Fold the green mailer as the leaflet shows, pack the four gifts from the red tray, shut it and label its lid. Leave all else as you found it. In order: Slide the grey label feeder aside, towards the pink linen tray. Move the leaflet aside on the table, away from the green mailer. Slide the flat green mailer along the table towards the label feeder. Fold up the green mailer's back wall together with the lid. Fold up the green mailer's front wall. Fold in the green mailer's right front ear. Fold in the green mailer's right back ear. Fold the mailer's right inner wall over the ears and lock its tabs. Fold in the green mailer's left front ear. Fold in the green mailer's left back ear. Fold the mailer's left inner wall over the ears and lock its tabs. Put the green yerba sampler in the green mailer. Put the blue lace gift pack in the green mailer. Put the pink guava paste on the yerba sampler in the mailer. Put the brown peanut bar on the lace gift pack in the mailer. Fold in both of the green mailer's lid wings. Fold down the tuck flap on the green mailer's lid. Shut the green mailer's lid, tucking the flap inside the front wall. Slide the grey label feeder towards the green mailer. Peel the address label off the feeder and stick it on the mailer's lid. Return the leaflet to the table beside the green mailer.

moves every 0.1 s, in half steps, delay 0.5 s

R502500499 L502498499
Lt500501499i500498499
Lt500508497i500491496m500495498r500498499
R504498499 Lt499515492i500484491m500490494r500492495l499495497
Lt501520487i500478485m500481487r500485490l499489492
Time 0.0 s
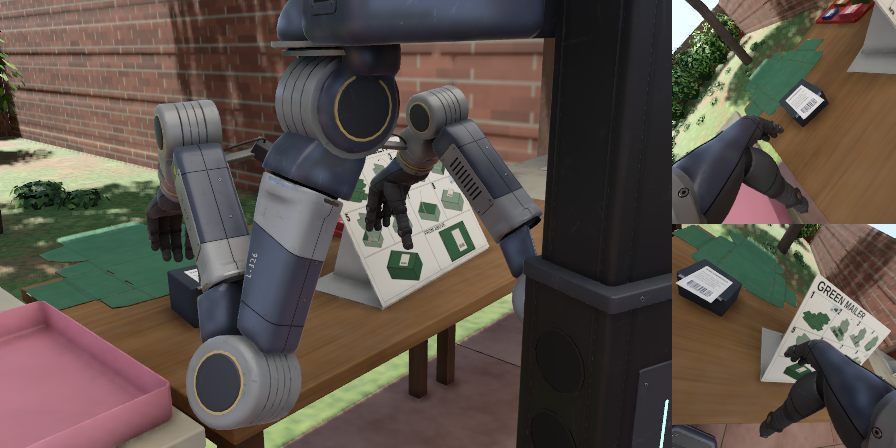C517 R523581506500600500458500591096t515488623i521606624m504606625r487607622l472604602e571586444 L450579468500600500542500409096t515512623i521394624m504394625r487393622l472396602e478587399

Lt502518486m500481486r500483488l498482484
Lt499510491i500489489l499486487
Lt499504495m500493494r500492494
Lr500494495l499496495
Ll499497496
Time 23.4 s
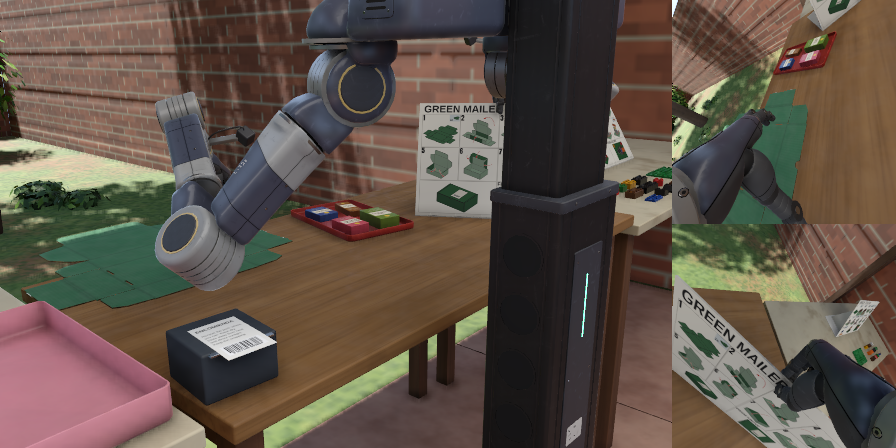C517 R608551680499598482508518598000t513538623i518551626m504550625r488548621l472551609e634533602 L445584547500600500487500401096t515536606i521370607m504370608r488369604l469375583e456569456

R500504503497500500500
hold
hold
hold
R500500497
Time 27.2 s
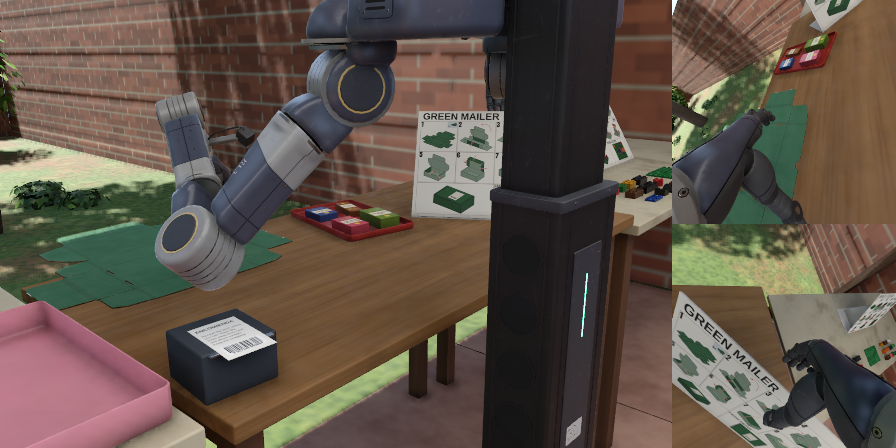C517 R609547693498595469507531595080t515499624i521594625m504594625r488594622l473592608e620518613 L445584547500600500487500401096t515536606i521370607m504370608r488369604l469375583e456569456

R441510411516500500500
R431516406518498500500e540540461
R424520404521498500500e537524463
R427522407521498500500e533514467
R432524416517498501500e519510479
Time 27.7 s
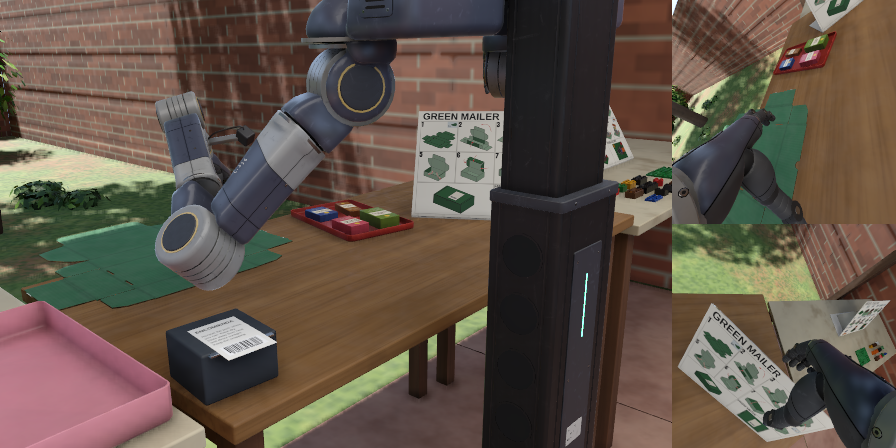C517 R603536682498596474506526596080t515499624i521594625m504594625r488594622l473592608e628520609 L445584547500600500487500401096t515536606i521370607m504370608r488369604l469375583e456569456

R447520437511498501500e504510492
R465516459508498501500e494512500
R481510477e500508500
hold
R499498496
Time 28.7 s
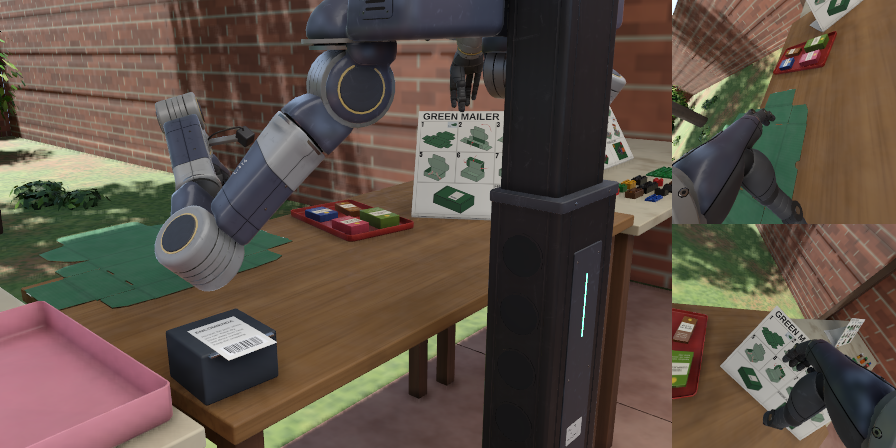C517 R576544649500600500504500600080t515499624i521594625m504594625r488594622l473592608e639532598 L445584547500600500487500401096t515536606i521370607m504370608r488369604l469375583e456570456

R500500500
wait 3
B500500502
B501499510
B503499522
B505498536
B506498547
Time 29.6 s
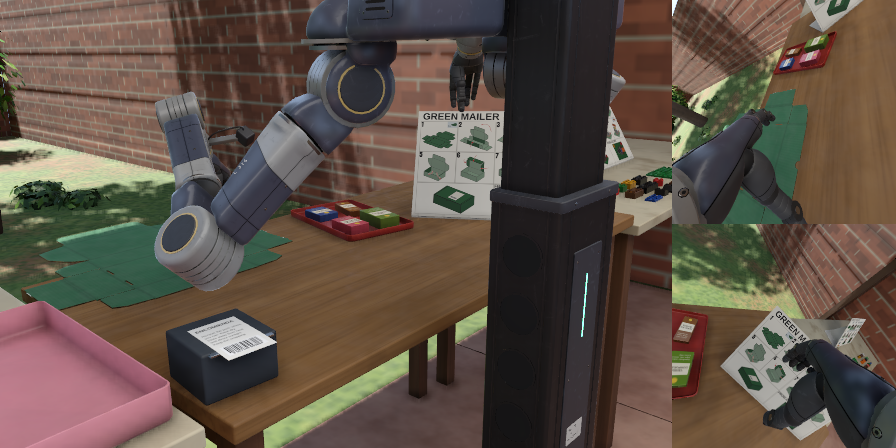C517 R576544649500600500504500600080t515499624i521594625m504594625r488594622l473592608e639532598 L445584547500600500487500401096t515536606i521370607m504370608r488369604l469375583e456570456

B507497557
B509497565
B509496571
B509496574
B510496574
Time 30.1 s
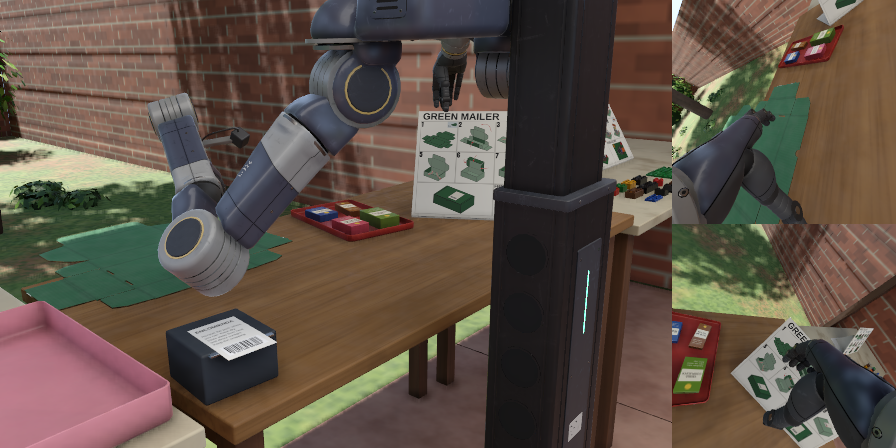C517 R560544652500600500494500600080t515499624i521594625m504594625r488594622l473592608e627532607 L440584537500600500498500400096t515536606i521370607m504370608r488369604l469375583e460569448

B510497573
B509497569
B508497563
B507497554
R504498499501500502500 B505498543
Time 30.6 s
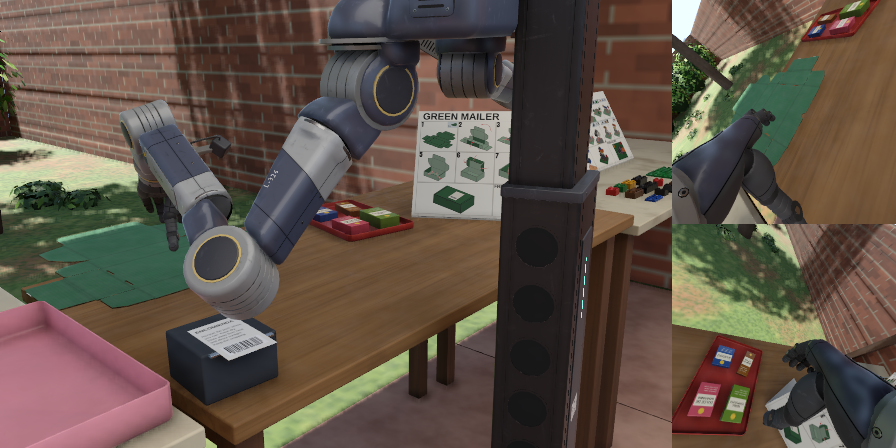C517 R516544652500600500468500595080t515499624i521594625m504594625r488594622l473592608e593532626 L431584508500600500524500403096t515536606i521370607m504370608r488369604l469375583e474570428

B504499531
B502499519
hold
hold
hold
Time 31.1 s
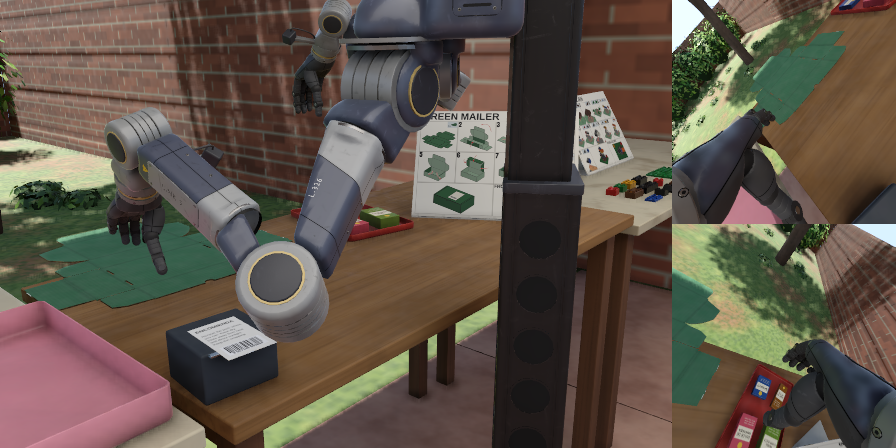C517 R481544642500600500447500585080t515499624i521594625m504594625r488594622l473592608e562532634 L430584483500600500545500411096t515536606i521370607m504370608r488369604l469375583e490570414

hold
hold
R486500483500492500500t500498500i500502500m500502500r500502500l500505498
R469500466500486500500t500490499i500508500m500510500r500509500l500509496
R454500452503478500500t500489499i500509500m500512500
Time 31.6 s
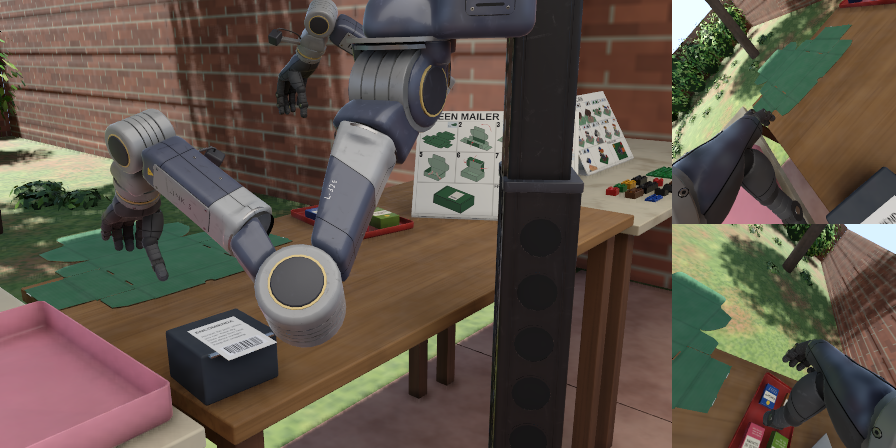C517 R476544640500600500444500583080t515499624i521594625m504594625r488594622l473592608e557532635 L430584480500600500548500412096t515536606i521370607m504370608r488369604l469375583e493570413

R444502443503474500500r500508499l499508496
R431508430500468500500i500504499r500505499l499505497e436494504
R421514422500462500500e430494501
R420520418501460502500e425500495
R420526418501460502500e428506493
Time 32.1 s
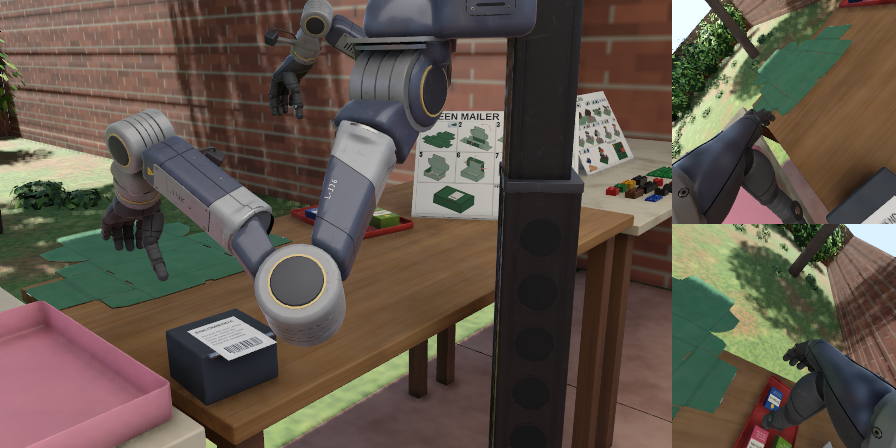C517 R470544634500600501436499577096t515491624i521602625m504602625r488602622l473599605e552532636 L430584480500600500548500412096t515536606i521370607m504370608r488369604l469375583e492570413

R422532420501462502500
R421536422501462502500
R426546424501464502500
R428554427501466502500e442520478
R432564432501466502500
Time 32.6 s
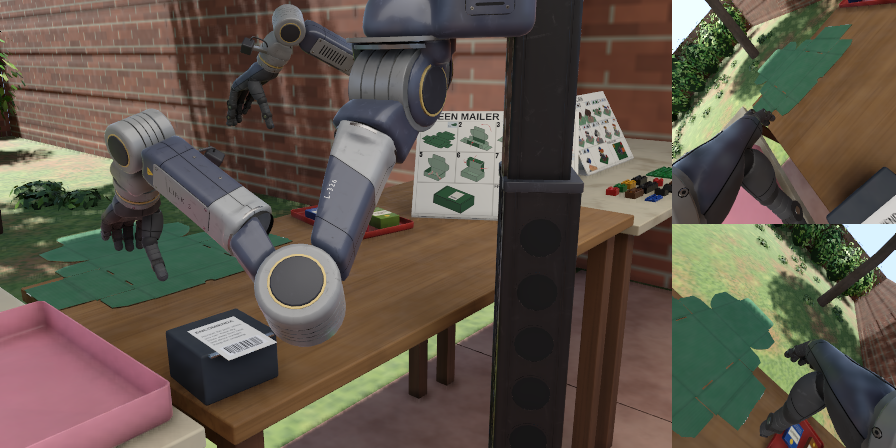C517 R448549613500600502414499551096t515488623i521605624m504606625r488606621l472602604e533531636 L430584480500600500548500412096t515536606i521370607m504370608r488369604l469375583e492570413

R437572438501468502500
R445584444501474502500
R452592452501478502500e470540470
R463602463500482500500e480542473
R475608474498488501500e491548474
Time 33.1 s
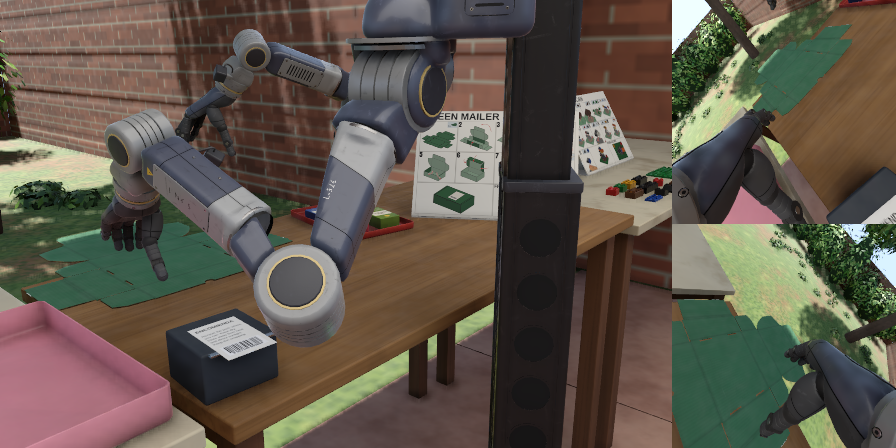C517 R427563593499600503402499519096t515488623i521605624m504606625r488607621l472602604e515536630 L430584480500600500548500412096t515536606i521370607m504370608r488369604l469375583e492570413

R486614486500494503500e503554476
R496612495e512552477
R503592500
R504566502
R503538500500500500500
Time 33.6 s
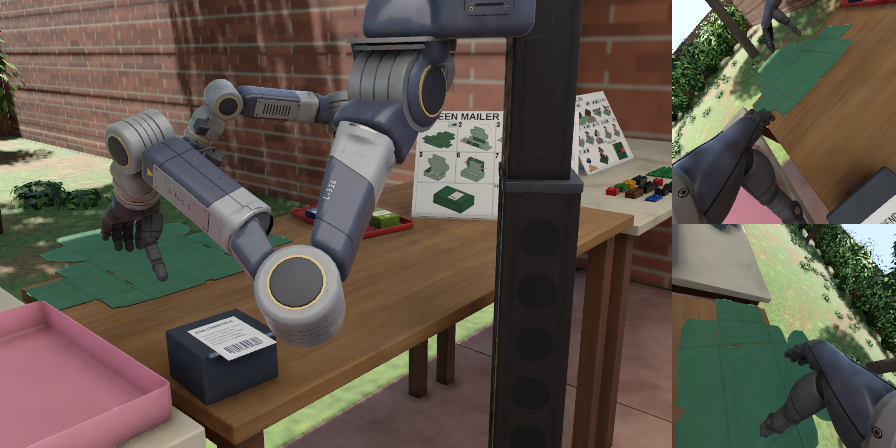C517 R414589581499600503400499499096t515488623i521605624m504606625r488607621l472602604e507548622 L430584479500600500548500412096t515536606i521370607m504370608r488369604l469375583e493570413

R503514500
hold
R501498502
hold
hold
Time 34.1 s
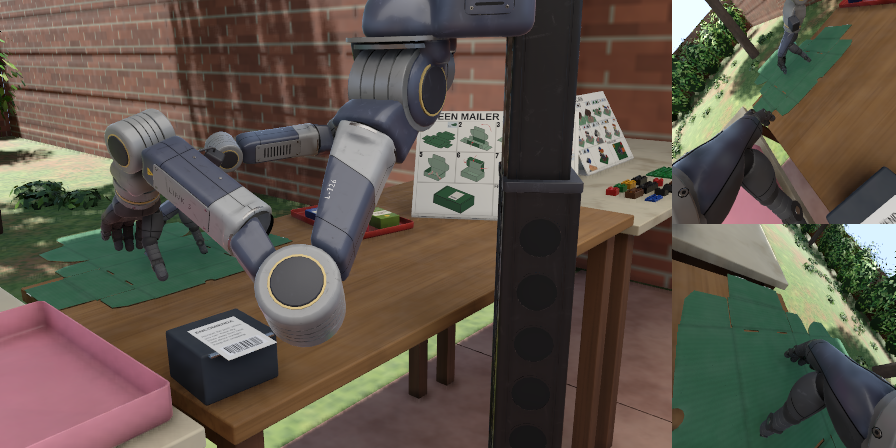C517 R414611580498600504400498498096t515488623i521605624m504606625r488607621l472602604e510558617 L430584480500600500548500412096t515536606i521370607m504370608r488369604l469375583e493569413

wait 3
R503498500
hold
hold
R500512500 L504502502500506500500
R500524500 L508508504497512500500
R502524499 L510512505496518501500
R502518499 L509512508496522501500
R502516499 L509514508494522500500
R506516498 L509514508494524500500
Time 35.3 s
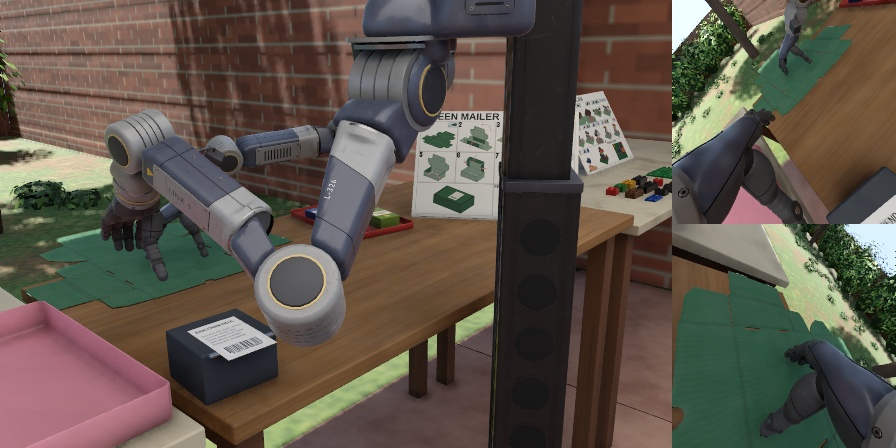C517 R414612581498600504400498498096t515488623i521605624m504606625r488607621l472602604e510558617 L430584480500600500548500412096t515536606i521370607m504370608r488369604l469375583e493569413

R523516483499496498500e510506502 L508514509494524500500
R540514466500490497500t501500500e517508504 L506516510496524498500
R552514456500488497500e524516503 L506516513496524498500
R557514452499488498500t506497500e527518501 L509512514494524500500
R558514451499486498500t507498500m501496502 L509512514496524501500
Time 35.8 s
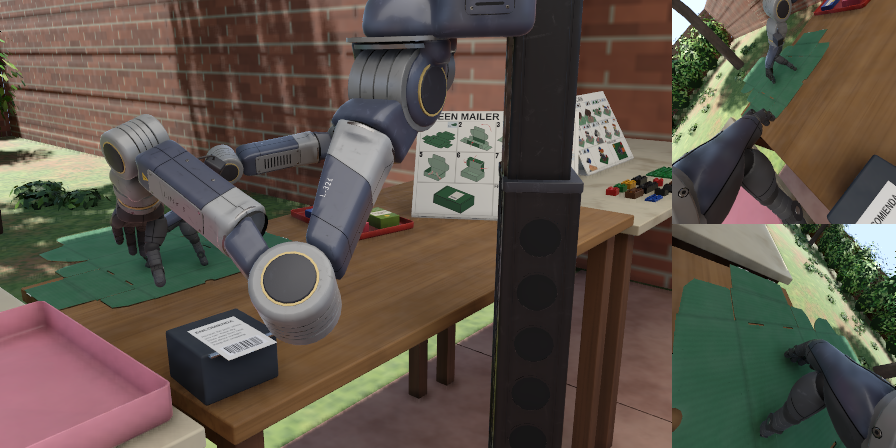C517 R413616580497600504400497498096t515488623i521605624m504606625r488607621l472602604e511561616 L432587481499600495531496405096t515536606i521370607m504370608r488369604l469375583e490568413

R557512449499486498500t508498500m502495502 L507514515496524501500
R557512449497488497500t509499500m502494502 L507514518494524500500
R557512449497488497500t509499500m502492502 L507514518494524500500
R557512449497486497500t508500500m502491502 L507514518494524500500
R557512449500486497500t508501501e517510499 L505514519494522500500
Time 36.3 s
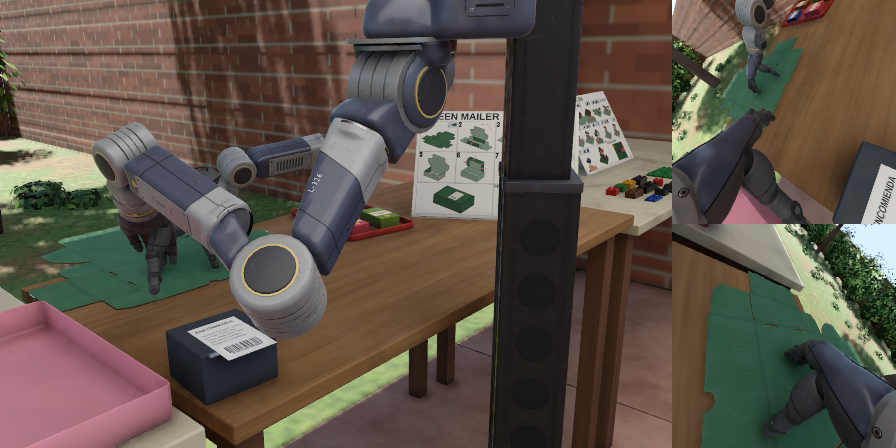C517 R423617572497600504401497489096t511488623i521606624m503610624r488607621l472602604e517563617 L434592484499600491508491401096t515536606i521370607m504370608r488369604l469375583e485566415

R557512449500488497500t506502501m503491502e513510497 L507514520494522500500
R557512452499488496500t504502501m503491502 L507514520497524500500
R557512452499486496500 L507512520497522500500
R557512452499486496500t502502500 L507510518496518501500
R550514457499488496500t502502500 L506508513497514500500e484490509
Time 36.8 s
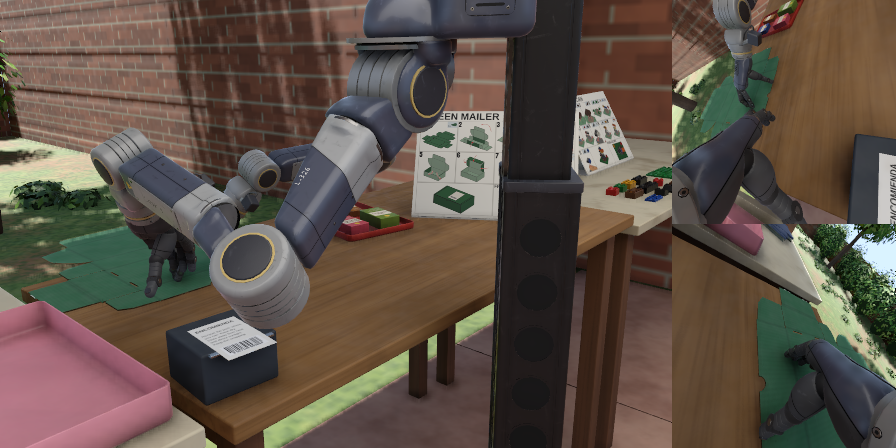C517 R436617559496600503403497476096t517486622i521606624m503609625r488607621l472602604e523567617 L436596489496599486485486402096t515536606i521370607m504370608r488369604l469375583e479564418

R541514465499492496500 L503506510497510500500
R529512478499494496500t504501500 L502504506
R517512489t498500500m503493501
Rt499499500
Rt498499500m504493501
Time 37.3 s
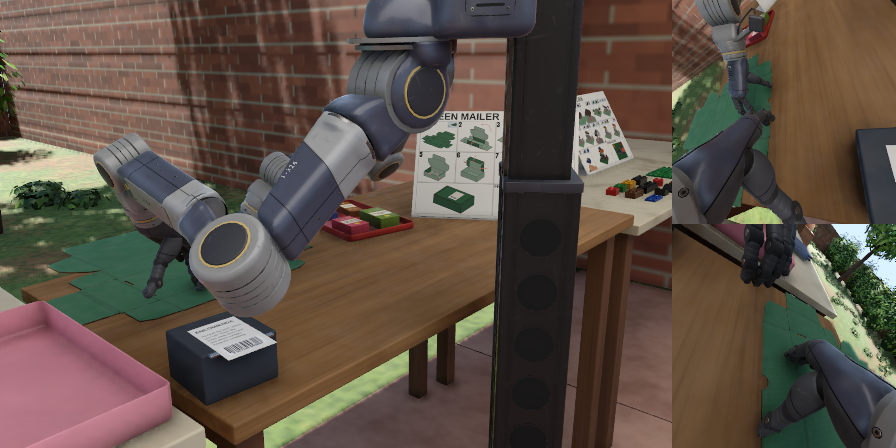C517 R449617547495600503406497465096t517488623i521606624m504606625r488607621l472602604e526569616 L437599494493598483466482408096t515536606i521370607m504370608r488369604l469375583e474562422

Rt497499500
Rt496499500m503494502
Rt497500499m502495502
Rt498500499
Rm501496502 L501500502
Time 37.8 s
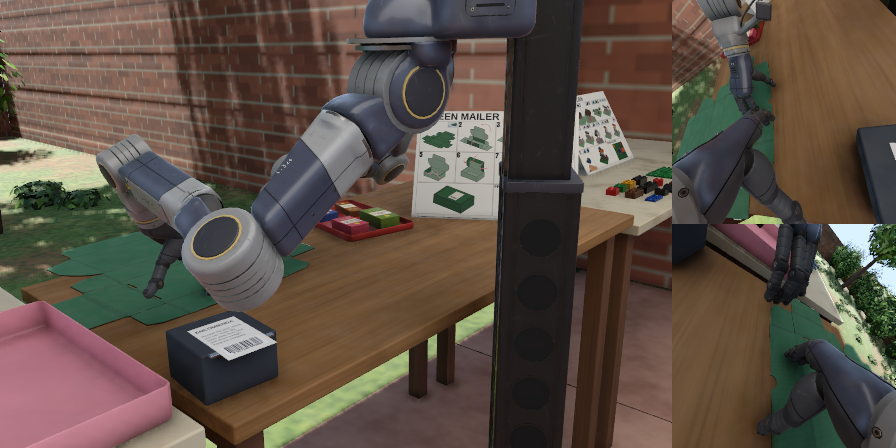C517 R453617544494600502407496463096t518489623i521606624m503606625r488607621l472602603e528570615 L437600495493598482463481409096t515536606i521370607m504370608r488369604l469375583e473562423

Rt500501501
Rt501501501
Rm501497502 L500498500
hold
Rm500498501
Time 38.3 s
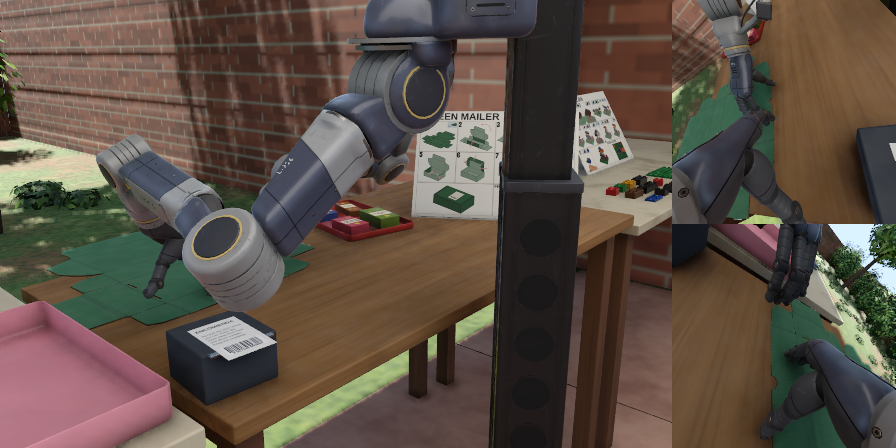C517 R453617543494600501407495463096t514487622i521606624m505605625r488607621l472602603e528570615 L437600495493598482463481409096t515536606i521370607m504370608r488369604l469375583e473562423

R505498503m500498501 L496500498500494500500t500493507i501509508m500508507r500509507l502507508
R506474508502502493500 L487500498503480500500t500488510i501513510m500512510r500512510l503510511
R504464533503508495500m500498501 L479500500504466502500i500514511m500512510r499512510l502511511
R504476570502518493500m499502499e523474528 L474500501503454503500t500491506i500514509m500512509r499512508l501512510
R506490597501526492500m499503499e543472532 L470500505503448503500i500513508m500512508r500513508l500511509
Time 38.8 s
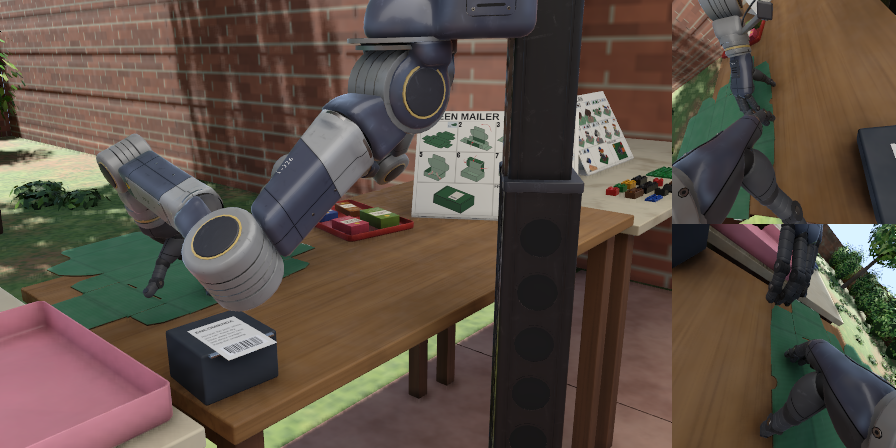C517 R453617543494600501407495462096t515488623i521606624m505605626r488607621l472603603e528570615 L437600495493598483463481409096t515536606i521370607m504370608r488369604l469375583e473562423

R508496606501530492500e549476527 L465500511504446505500t500496502i500507504m500508504r500511506l500505504
R507498604502530493500e546480521 L460502515504444505500t500496502i500505503m500507503r500505503l500504503
R506496603502530493500e543480516 L457502520505444503500t500495503r500503501
R504494601502532493500e537480513 L454504529505446503500t500493504
R506496600502532493500 L449504535503446503500t500500499i500503501
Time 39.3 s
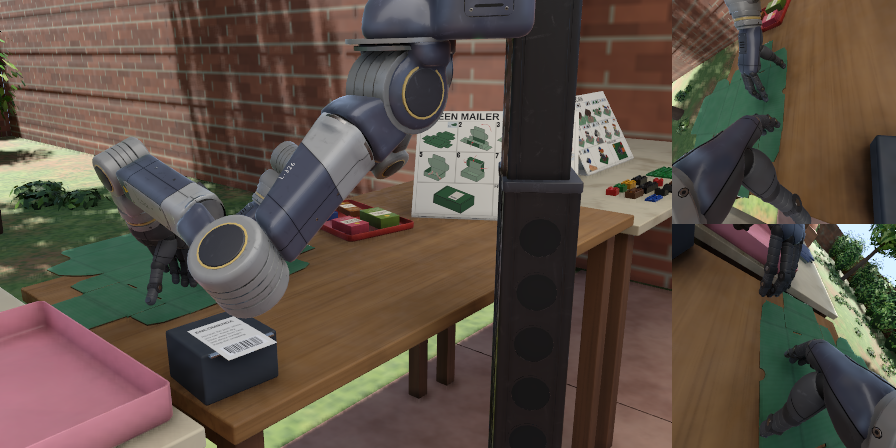C517 R454612554499600503404500471096t515488623i521606624m505604626r488607621l472603603e533565620 L432600495497599483491483402096t515524617i521387620m504385621r487385617l472389598e476565422

R506496597502530490500 L438504547503446503500t500491502i500505502m500504501
R506494594502530490500 L427504559504448505500t500497502i500498499m499500500
R504494591502530493500 L416504568504454505500t500495502i499500500m500502500e446474569
R502494590502530493500 L411504575503464503500t500489503i500504501m500503500e442462580
R503494578502528493500 L410506576503474503500t500500501i500498499m500499500e444456592
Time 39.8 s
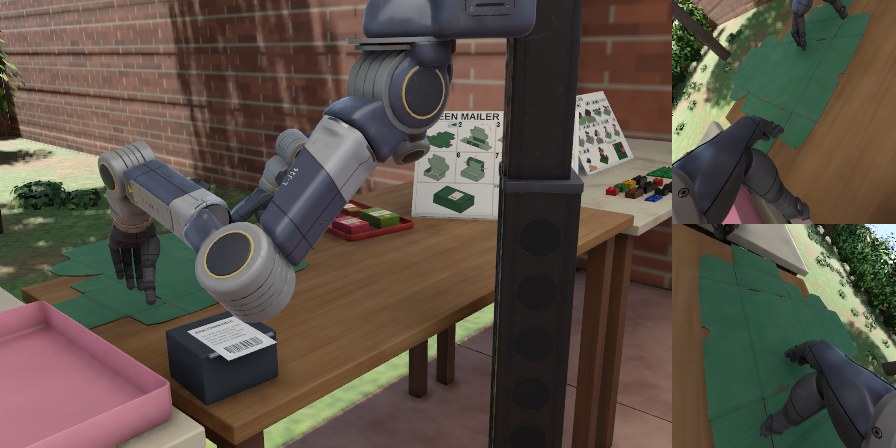C517 R456611583507600503400507501096t515488623i521606624m504606626r488607621l472603603e545560625 L420601502502599487542487410096t515516621i521396625m504394625r487393621l472395602e474567428

R503494563502522496500 L411512578501484502500
R502494546502516496500 L423520570t500506499
R501494536502514496500e491488508 L444530552
R501496523502510499500 L468528530501500504500i500499500
R501498510 L486514512
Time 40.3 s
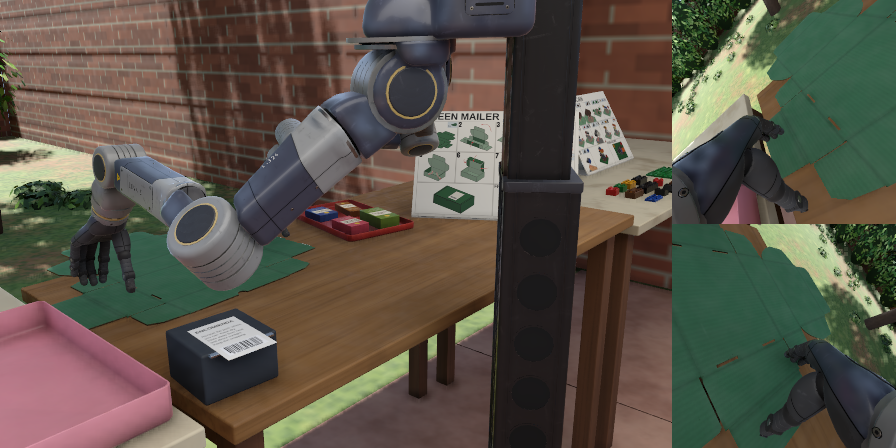C517 R457609606515599501405514526096t515488623i521606624m504606626r488607621l472603603e549557627 L400603517505599491574490433096t515509623i521398625m504396625r487393621l472395602e463561443

L496504501
L500500497
hold
hold
hold
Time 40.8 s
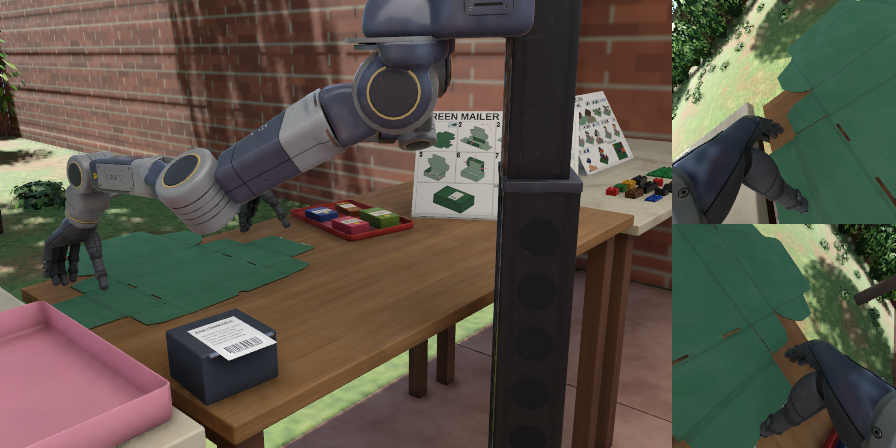C517 R457608619519598499411517541096t515488623i521606624m504606626r488607621l472603603e548555628 L382609534506599492578490439096t515512623i521394624m504394625r487393621l472395602e456552467

hold
R502498496 L505498496
hold
L502498496
hold
hold
